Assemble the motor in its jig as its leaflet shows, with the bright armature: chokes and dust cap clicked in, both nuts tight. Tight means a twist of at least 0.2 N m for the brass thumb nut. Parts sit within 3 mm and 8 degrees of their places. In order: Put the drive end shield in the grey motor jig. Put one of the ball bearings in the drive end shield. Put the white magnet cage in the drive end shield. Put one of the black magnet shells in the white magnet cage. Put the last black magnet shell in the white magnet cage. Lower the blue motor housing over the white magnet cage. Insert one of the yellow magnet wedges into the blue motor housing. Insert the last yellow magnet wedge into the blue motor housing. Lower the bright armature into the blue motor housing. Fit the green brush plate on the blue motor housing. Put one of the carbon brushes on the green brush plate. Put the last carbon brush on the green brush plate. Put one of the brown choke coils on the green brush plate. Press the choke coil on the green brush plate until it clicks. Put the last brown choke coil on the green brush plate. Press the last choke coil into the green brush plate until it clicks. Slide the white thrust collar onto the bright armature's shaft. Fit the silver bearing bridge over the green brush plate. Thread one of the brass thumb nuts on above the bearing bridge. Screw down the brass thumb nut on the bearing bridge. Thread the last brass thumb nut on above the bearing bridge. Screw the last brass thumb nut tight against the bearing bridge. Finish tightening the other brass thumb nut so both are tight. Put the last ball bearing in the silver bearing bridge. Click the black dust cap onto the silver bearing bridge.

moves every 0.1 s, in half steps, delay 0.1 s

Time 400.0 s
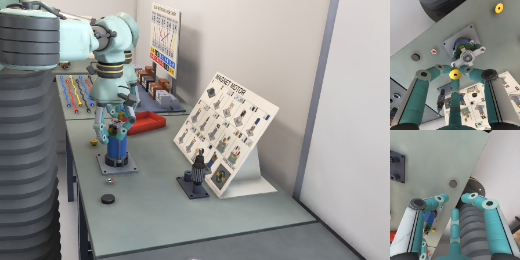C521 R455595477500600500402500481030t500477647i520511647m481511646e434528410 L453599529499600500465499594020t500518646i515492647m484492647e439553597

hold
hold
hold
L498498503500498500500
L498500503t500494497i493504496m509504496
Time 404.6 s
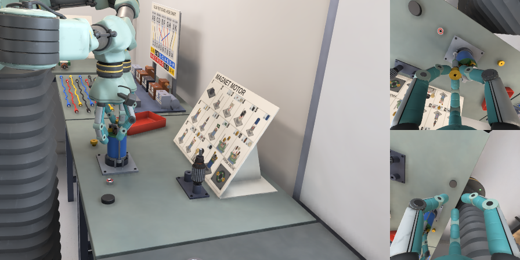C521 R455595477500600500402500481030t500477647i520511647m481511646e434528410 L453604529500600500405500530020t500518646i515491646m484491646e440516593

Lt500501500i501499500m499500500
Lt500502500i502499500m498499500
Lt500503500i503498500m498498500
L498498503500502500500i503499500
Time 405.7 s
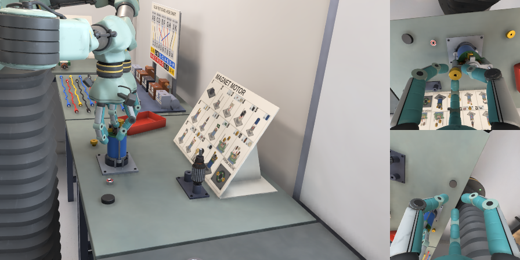C521 R455595477500600500402500481030t500477647i520511647m481511646e434528410 L453604529500600500428500569031t500524647i520488646m480488647e440515592

hold
L497498500500454500500
L497498500500408500500
L499498502500372500500e504526508
L498498503500358500500
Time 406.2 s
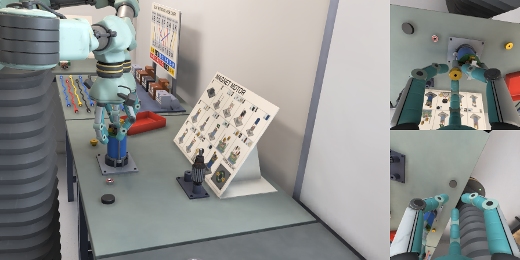C521 R455595477500600500402500481030t500477647i520511647m481511646e434528410 L453604529500600500407500537031t500524647i520488646m480488647e440516592

L498498503500354500500
L496496502500352500500
L497496500500354500500
L497496500500354500500
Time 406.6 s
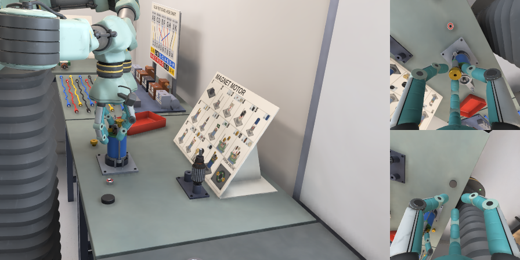C521 R455595477500600500402500481030t500477647i520511647m481511646e434528410 L453604529500600500406500467031t500524647i520488646m480488647e440519594

L497498500500354500500
L496498502500352500500
L496498502500352500500
L498498503500352500500e502536511
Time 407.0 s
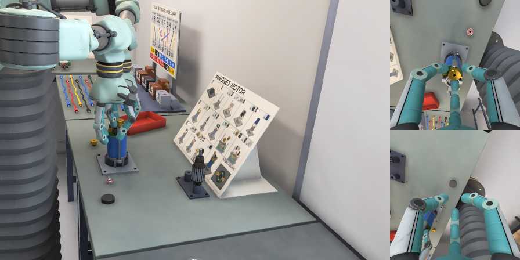C521 R455595477500600500402500481030t500477647i520511647m481511646e434528410 L452604529499600500460500408031t500524647i520488646m480488647e441523595

L498498503501352498500
L497498500501352498500
L497496500501352498500
L497496500500354500500
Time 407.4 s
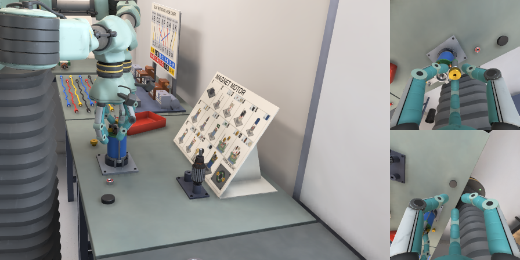C521 R455595477500600500402500481030t500477647i520511647m481511646e434528410 L453604529500600500541500409031t500524647i520488646m480488647e441528597

L497498500500354500500e501544508
L498498503500354500500
L496498502500352500500
L498496503500352500500
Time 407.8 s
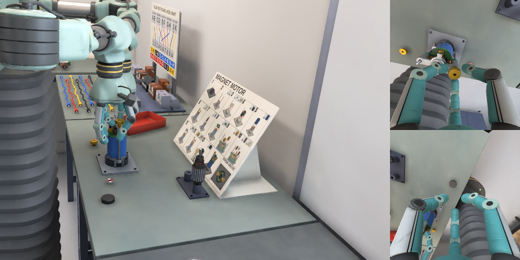C521 R455595477500600500402500481030t500477647i520511647m481511646e434528410 L453604529500600500595500467031t500524647i520488646m480488647e441534598

L497498500500352500500
L497498500500352500500
L497498500501352498500
L496498502500354500500e495550497
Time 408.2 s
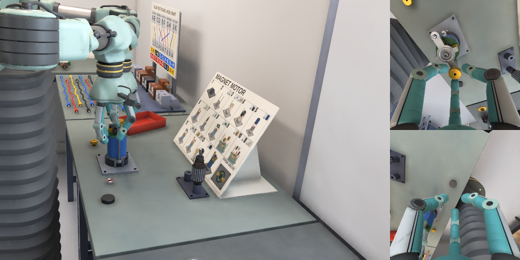C521 R455595477500600500402500481030t500477647i520511647m481511646e434528410 L453603529500600500588501548031t500524647i520488646m480488647e441541598

L496496502500354500500
L496498502500354500500
L498498503500352500500
L497498500500352500500t500495500i497502500m504502500
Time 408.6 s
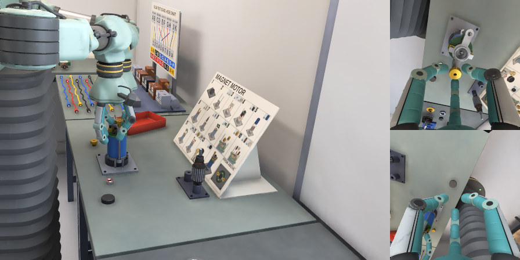C521 R455595477500600500402500481030t500477647i520511647m481511646e434528410 L452603529500600500525500597031t500524647i520488646m480488647e440549598

L497498500500352500500t500494500i496502500m504503500
L497496500500360500500t500494500i496502500m504503500
L499498502500400500500t500499500i496502500m505503500
L497498500500444500500t500500499i496503500m505503500
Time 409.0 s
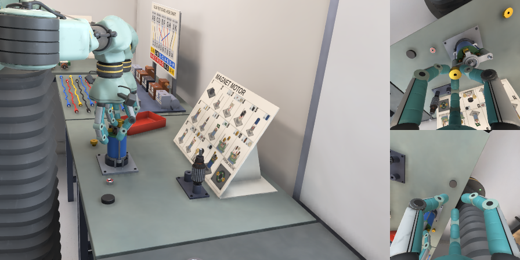C521 R455595477500600500402500481030t500477647i520511647m481511646e434528410 L453603529500600500447500585023t500519647i517490646m483490647e439556597

L497498500t500497499i499501500m502501499
Lt500492497i495502497m505504496
Lt500490496i492503495m508506494
Lm508506495
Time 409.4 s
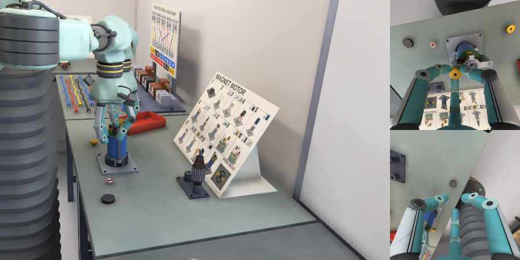C521 R455595477500600500402500481030t500477647i520511647m481511646e434528410 L453603529500600500434500575020t500518647i515491646m484491646e438558596

L497496500500524500500i493504497
L497496500500568500500t500492497m508506496
L497496500500610500500e507470505
L499496502500634500500
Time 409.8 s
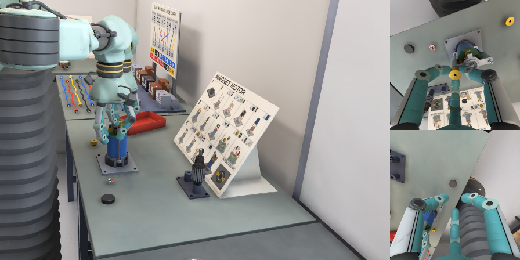C521 R455595477500600500402500481030t500477647i520511647m481511646e434528410 L452603529500600500450500587020t500518647i514491646m484492646e439557597

L499496502498644499500
L499496502498646499500
L499498502498646499500i494505497m509504496
L497498500500646500500
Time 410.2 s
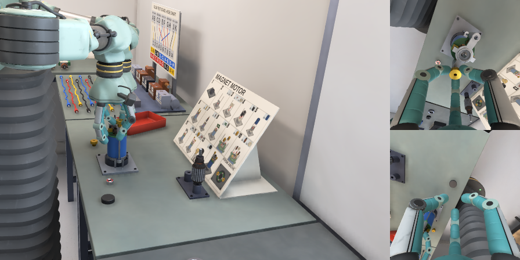C521 R455595477500600500402500481030t500477647i520511647m481511646e434528410 L452603529500600500537500593020t500518647i515491646m484492646e440548598

L497498500500648500500
L497496500500648500500
L497496500500648500500
L497498500500646500500
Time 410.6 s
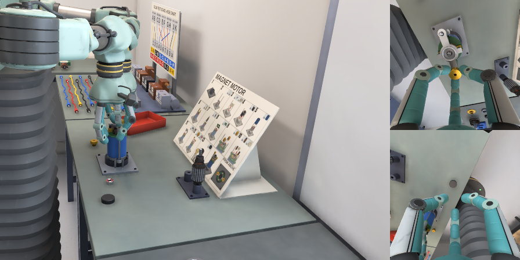C521 R455595477500600500402500481030t500477647i520511647m481511646e434528410 L453604529500600500589500545020t500518647i515491646m484491646e441542598

L497498500500646500500e502464497
L497498500500646500500
L497498500500648500500i493506496
L497496500500648500500
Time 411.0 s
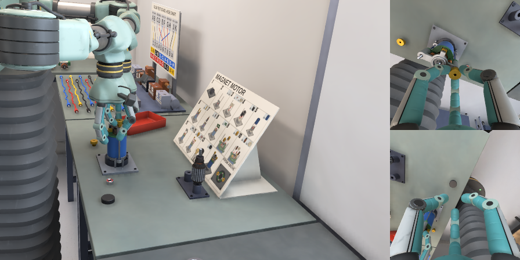C521 R455595477500600500402500481030t500477647i520511647m481511646e434528410 L453604529500600501594500465020t500518647i515490646m484491646e441535598

L497496500499648502500
L497498500499648502500
L497498500499648502500
L497498500498648499500
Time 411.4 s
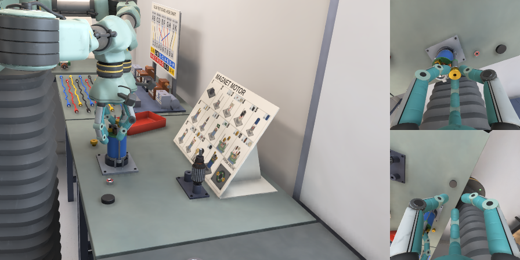C521 R455595477500600500402500481030t500477647i520511647m481511646e434528410 L453604529500600500537500407020t500517647i515490646m484491646e441529596

L496498502498646499500
L496498502498646499500
L496498502500646500500
L497498500500648500500
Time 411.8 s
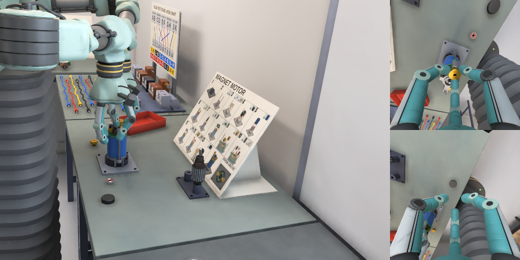C521 R455595477500600500402500481030t500477647i520511647m481511646e434528410 L453604529500600500458500409020t500517647i515490646m484491646e441524595

L497498500500648500500
L497498500500648500500
L497498500500648500500
L497498500500648500500
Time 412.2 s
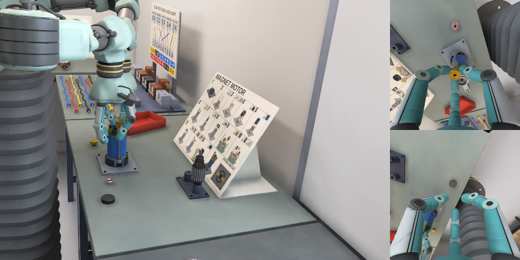C521 R455595477500600500402500481030t500477647i520511647m481511646e434528410 L452604529500600500405500470020t500517647i515490646m484491646e440519594

L499498502500648500500
L499498502500646500500
L499498502500622500500t500496498i497503498m505502498
L499498502500578500500t500499500i500500501m500499500
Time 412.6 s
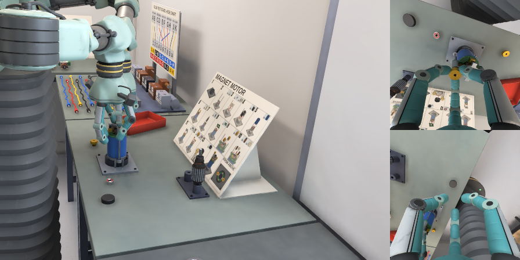C521 R455595477500600500402500481030t500477647i520511647m481511646e434528410 L452604529500600500413500549020t500518647i515491646m484491646e440516592

L497498500500538500500t500501500i501499500m499499500
Lt500502500i503499500m498498500
Lt500503500i504498500m497498500
Lt500503500i503498500m497498500
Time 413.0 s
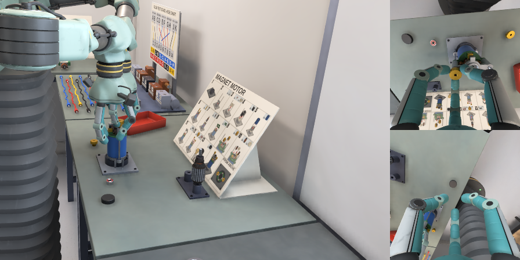C521 R455595477500600500402500481030t500477647i520511647m481511646e434528410 L453604529500600500428500569025t500520647i516490646m482490647e440514591

Li501499500m498499500
Lt500502499i501500500
Li501500500
hold
Li501500500
L498498503
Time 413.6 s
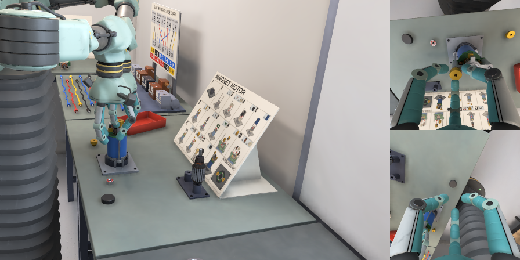C521 R455595477500600500402500481030t500477647i520511647m481511646e434528410 L453604529500600500428500569031t500524646i520488646m480488647e440515591

hold
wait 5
L498498503500454500500
L498496503500408500500e504518508
L498496503500372500500
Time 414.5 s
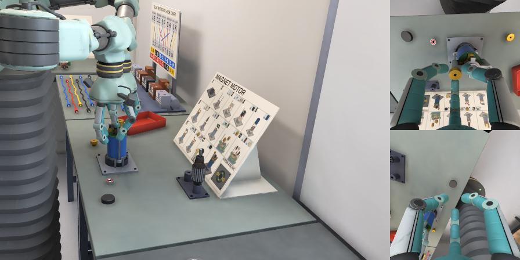C521 R455595477500600500402500481030t500477647i520511647m481511646e434528410 L453604529499600500416499554031t500524646i520488646m480489647e440515592

L496496502498358499500
L496498502501354498500
L497498500501354498500
L497498500500354500500
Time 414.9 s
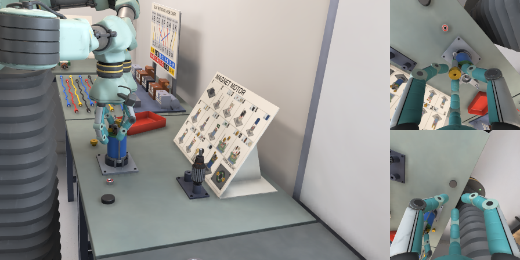C521 R455595477500600500402500481030t500477647i520511647m481511646e434528410 L452604529500600500401500487031t500524646i520488646m480489647e440518593

L497498500498354499500
L496498502500352500500
L498498503500352500500e503534510
L498496503500352500500
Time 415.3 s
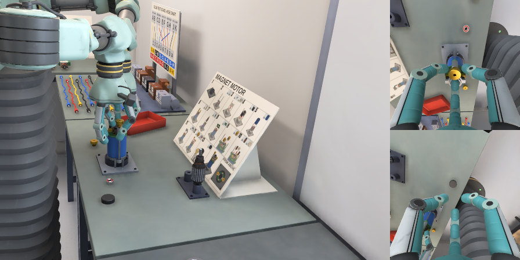C521 R455595477500600500402500481030t500477647i520511647m481511646e434528410 L452604529500600500442500419031t500524646i520488646m480489647e441521595

L498498503500352500500
L499496502501352498500
L497498500501352498500
L497498500501354498500
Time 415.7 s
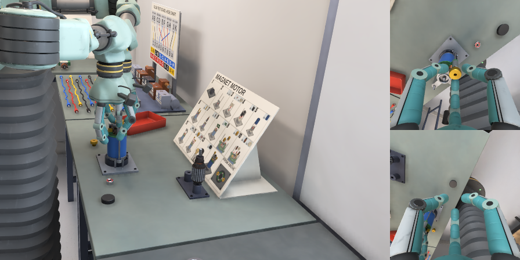C521 R455595477500600500402500481030t500477647i520511647m481511646e434528410 L453604529500600500521500402031t500524646i520488646m480489647e441526596

L497498500500354500500
L496496502500354500500e501546508
L496496502500352500500
L496498502500352500500
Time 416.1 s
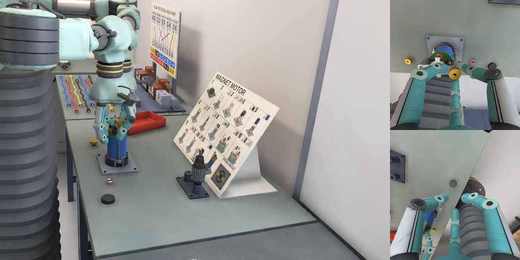C521 R455595477500600500402500481030t500477647i520511647m481511646e434528410 L452603529499600500591501458031t500524646i520488646m480489647e441534598

L499498502500352500500
L497498500500352500500
L497498500500352500500
L496498502501354498500
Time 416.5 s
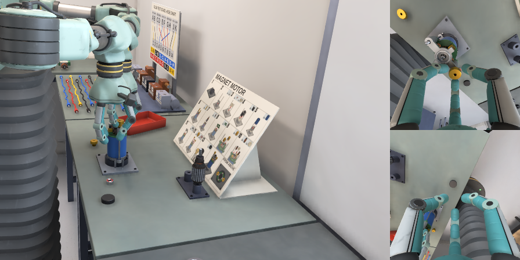C521 R455595477500600500402500481030t500477647i520511647m481511646e434528410 L453603529499600500596501529031t500524646i520488646m480489647e441539598

L496498502500354500500
L498496503500354500500
L499496502500352500500
L497498500500352500500
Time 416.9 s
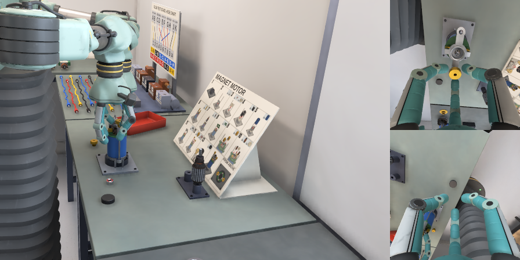C521 R455595477500600500402500481030t500477647i520511647m481511646e434528410 L453603529500600500534500594031t500524646i520488646m480489647e440548599

L497498500500352500500t500496500i497502500m504502500
L497498500500354500500m505502500e491554489
L496498502500360500500t500496500i496502500m505502500
L496498502500398500500t500496500i496502500m505503500
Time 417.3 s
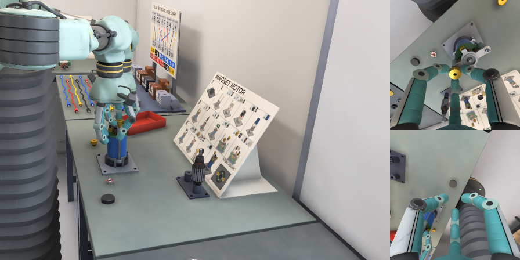C521 R455595477500600500402500481030t500477647i520511647m481511646e434528410 L453603529500600500464500593024t500520646i517490646m483490647e439553598

Lt500498500i496502500m500501500
Lt500498499i497502499m504504498
Lt500495497i493504496m508506495
Lt500496498i495503497m507505496
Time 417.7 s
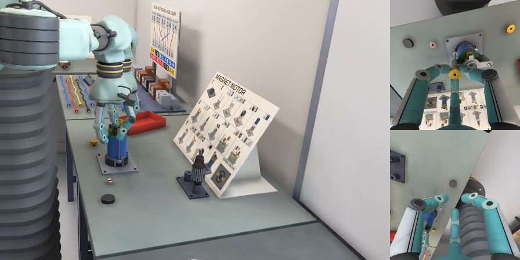C521 R455595477500600500402500481030t500477647i520511647m481511646e434528410 L453603529500600500434500575021t500519646i516491647m484490647e438558597

Lt500497499
L496496502500524500500i495502498m506504497
L496496502500568500500
L498496503500610500500
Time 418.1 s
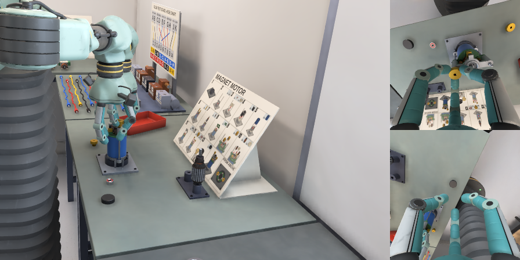C521 R455595477500600500402500481030t500477647i520511647m481511646e434528410 L452604529500600500439500579021t500519646i516491646m484491647e438558597

L499496502500634500500
L499496502500644500500
L499496502500646500500t500496498i495503497m508503496
L498498503498646499500i494504497m509503496
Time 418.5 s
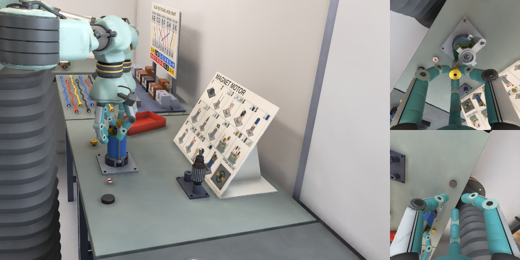C521 R455595477500600500402500481030t500477647i520511647m481511646e434528410 L453604529500600500518500598021t500519646i515491646m484491647e440549598

L496498502498646499500t500495498i493504497m510504496
L496496502500646500500i493504496m509504496
L497496500500648500500
L497496500500648500500e503464495
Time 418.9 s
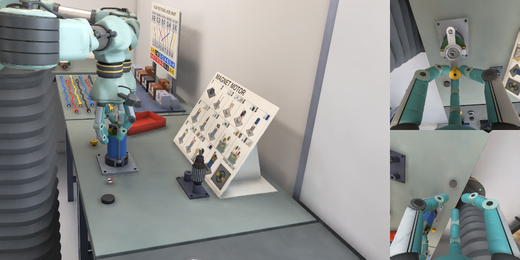C521 R455595477500600500402500481030t500477647i520511647m481511646e434528410 L452604529500600500578500563020t500518646i515491646m484491647e441543599

L497496500500648500500
L496498502500648500500
L496496502500646500500
L496498502500646500500
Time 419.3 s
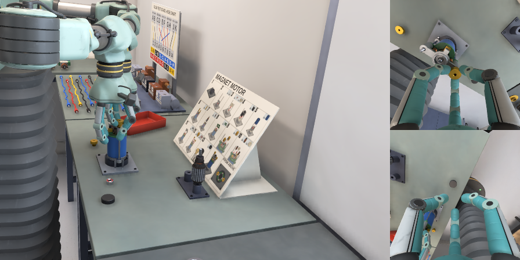C521 R455595477500600500402500481030t500477647i520511647m481511646e434528410 L452604529500600500599500485020t500518646i516491646m485491646e441537598

L499496502500646500500
L499496502500648500500
L499496502500648500500
L497496500500648500500
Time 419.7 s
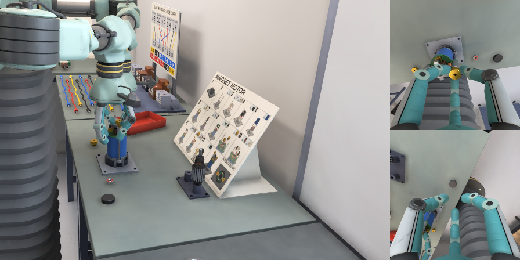C521 R455595477500600500402500481030t500477647i520511647m481511646e434528410 L453604529500600501547501412020t500518646i516491646m485491646e441528596

L497498500499648502500
L497498500499648502500
L498496503499648502500
L496496502498646499500
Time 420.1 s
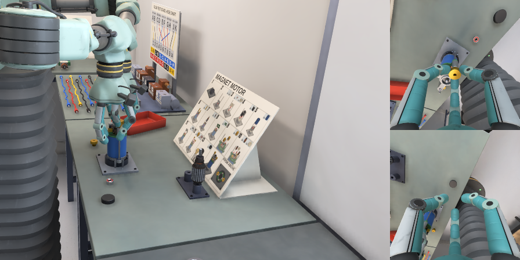C521 R455595477500600500402500481030t500477647i520511647m481511646e434528410 L453604529500600500477500403020t500518646i516491646m485490646e441524595

L496496502498646499500
L497498500500646500500
L497498500500648500500e499486492
L497498500500648500500
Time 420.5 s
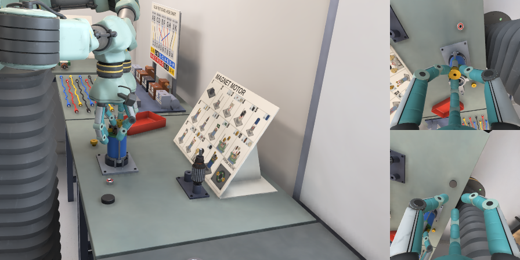C521 R455595477500600500402500481030t500477647i520511647m481511646e434528410 L453604529500600500408500460020t500518646i516491646m485491646e440519594

L497498500500648500500
L497496500500648500500
L496496502500648500500
L496498502500622500500t500498499i496502499m505502498
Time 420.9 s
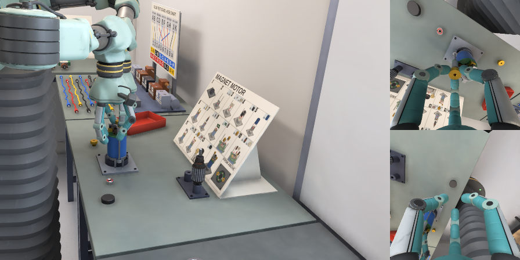C521 R455595477500600500402500481030t500477647i520511647m481511646e434528410 L453604529500600500405500531020t500518646i516491646m485491646e440517593

L496498502500578500500t500499500i500500501m501500500
L497498500500538500500t500502500i501499500m499499500
Lt500503500i502499500m498499500
L499498502i503499499m498499499
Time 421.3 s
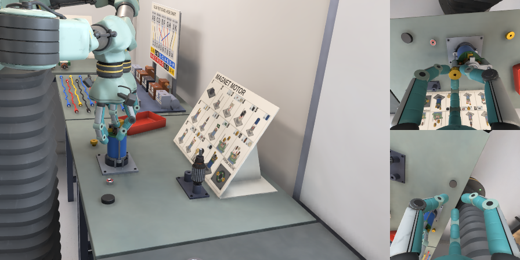C521 R455595477500600500402500481030t500477647i520511647m481511646e434528410 L452604529500600500427500569024t500520646i516490646m483490647e440515592

Lt500502500
Li501500500m498499500
Lt500501500i501500500
Lt500501500i501500501
Li501499501
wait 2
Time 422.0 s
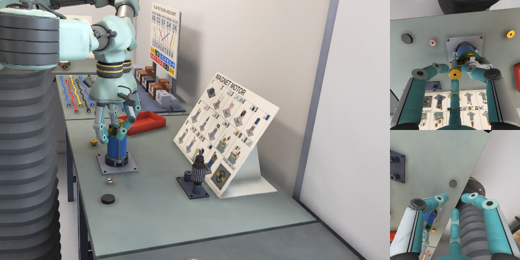C521 R455595477500600500402500481030t500477647i520511647m481511646e434528410 L453604529500600500428500569030t500523646i520489646m480488647e440515592

L496498502500454500500
L496498502500408500500
L496498502500372500500t500501500
L499496502500358500500
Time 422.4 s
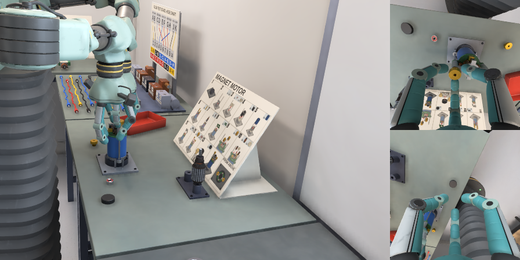C521 R455595477500600500402500481030t500477647i520511647m481511646e434528410 L452604529500600500411499546030t500523646i520488647m480488647e440515592

L499496502500354500500
L499498502501352498500
L496498502501354498500e504530512
L496498502501354498500
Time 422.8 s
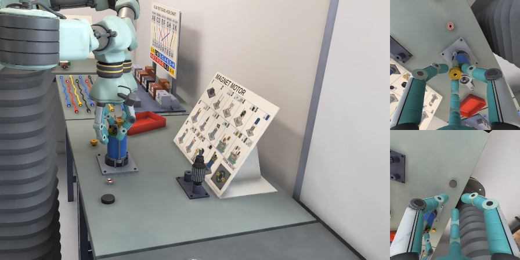C521 R455595477500600500402500481030t500477647i520511647m481511646e434528410 L453604529499600501406500467031t500524646i520488647m480489647e440518593

L496498502498354499500
L497498500498352499500
L497498500500352500500
L496498502500352500500
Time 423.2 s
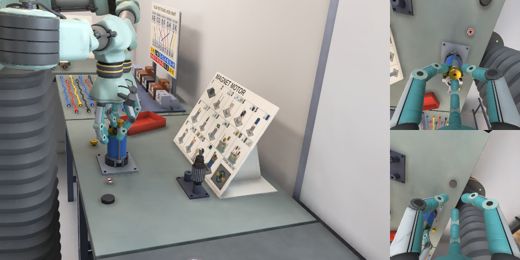C521 R455595477500600500402500481030t500477647i520511647m481511646e434528410 L452604529500600500460500408031t500524646i520488647m480489647e441523595

L498498503501352498500
L496498502501352498500
L497496500500352500500
L497498500500354500500
